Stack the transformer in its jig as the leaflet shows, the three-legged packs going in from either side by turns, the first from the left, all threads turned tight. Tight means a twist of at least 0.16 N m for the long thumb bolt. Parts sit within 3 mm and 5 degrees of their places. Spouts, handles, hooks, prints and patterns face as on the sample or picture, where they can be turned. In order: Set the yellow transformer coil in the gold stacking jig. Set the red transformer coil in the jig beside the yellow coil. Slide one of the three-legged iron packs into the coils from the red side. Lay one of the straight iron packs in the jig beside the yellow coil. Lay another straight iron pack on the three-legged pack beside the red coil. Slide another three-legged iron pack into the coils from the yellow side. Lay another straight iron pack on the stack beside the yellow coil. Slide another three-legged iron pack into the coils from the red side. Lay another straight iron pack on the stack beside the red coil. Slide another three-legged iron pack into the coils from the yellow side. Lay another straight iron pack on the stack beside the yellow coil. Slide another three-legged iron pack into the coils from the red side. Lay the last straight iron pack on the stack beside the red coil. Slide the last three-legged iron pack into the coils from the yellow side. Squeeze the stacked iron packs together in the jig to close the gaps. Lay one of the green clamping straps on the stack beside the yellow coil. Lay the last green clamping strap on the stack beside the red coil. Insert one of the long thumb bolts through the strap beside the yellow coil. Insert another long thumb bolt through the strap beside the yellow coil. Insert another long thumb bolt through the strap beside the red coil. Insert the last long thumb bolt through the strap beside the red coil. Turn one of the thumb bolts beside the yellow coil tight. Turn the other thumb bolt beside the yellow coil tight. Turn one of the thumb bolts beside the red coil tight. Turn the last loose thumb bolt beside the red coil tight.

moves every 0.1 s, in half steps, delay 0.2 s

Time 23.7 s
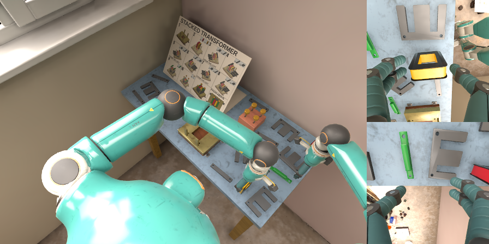C557 R602706330500600500570500571076t500453645i512546647m488546647e605640256 L549705316500600500417500445072t500545645i512456647m488456647e484634351

Lt500495500i500505500m500505500
Li500505500m500505500
Lt500501500i500505500m500500499
Li500505500
Li500505500
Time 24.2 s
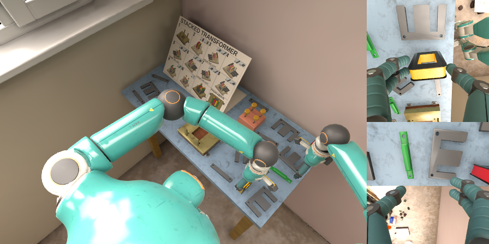C557 R602706330500600500570500571076t500453645i512546647m488546647e605640256 L549705316500600500417500445062t500541646i512463647m488461647e484634351

Li500505500
Li500505500m500500501
Li500505500
Li500505500
Li500506500
